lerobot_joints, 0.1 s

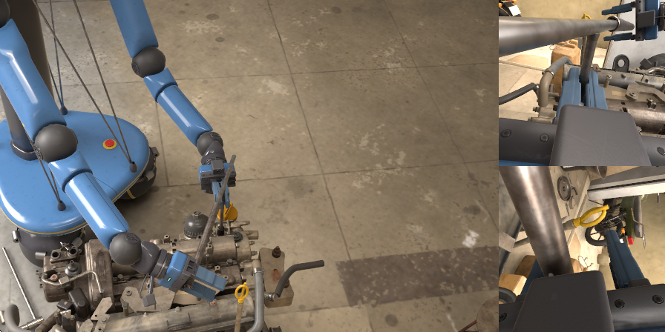R joints 18 52 33 65 -41 -163, 867 -332 708, 88 33 -34, 33 10 94, 56. L joints -17 26 55 115 -31 -116, 718 -86 670, 71 -70 8, -70 -71 -1, 9. Torso joints 382. Camera 1312 -1046 2103, -32 58 -75, 82 56 8
{"right_j1.pos": 17.9, "right_j2.pos": 51.9, "right_j3.pos": 32.9, "right_j4.pos": 64.8, "right_j5.pos": -40.6, "right_j6.pos": -162.6, "right_grip.pos": 60, "left_j1.pos": -16.8, "left_j2.pos": 26.2, "left_j3.pos": 55.1, "left_j4.pos": 114.6, "left_j5.pos": -31.0, "left_j6.pos": -116.3, "left_grip.pos": 9, "t1.pos": 382.2}

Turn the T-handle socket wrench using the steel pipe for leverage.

{"right_j1.pos": 17.6, "right_j2.pos": 45.6, "right_j3.pos": 46.4, "right_j4.pos": 56.8, "right_j5.pos": -46.2, "right_j6.pos": -151.6, "right_grip.pos": 39, "left_j1.pos": -16.8, "left_j2.pos": 26.1, "left_j3.pos": 55.1, "left_j4.pos": 115.3, "left_j5.pos": -31.2, "left_j6.pos": -116.8, "left_grip.pos": 0, "t1.pos": 382.2}
